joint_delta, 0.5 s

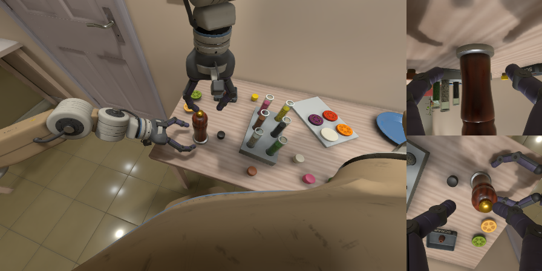R joints 136 12 -104 110 -69 39 114, 321 -107 203, 0 1 -100, 23 97 1, 45, tips 0 -31 146, 0 30 147. L joints 70 26 -83 106 -42 -4 -22, 346 -47 45, 0 -79 -62, 100 -1 1, 77, tips 0 47 146, 0 -47 146. Torso joints 468. Base. Head -18 59. Camera 89 -20 471, 49 -16 -86, -30 -95 0

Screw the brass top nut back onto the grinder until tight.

R549566545605502543563500t500500501i500500500 L558587546580450561562501t500500500i500500500 B500500500 E500499
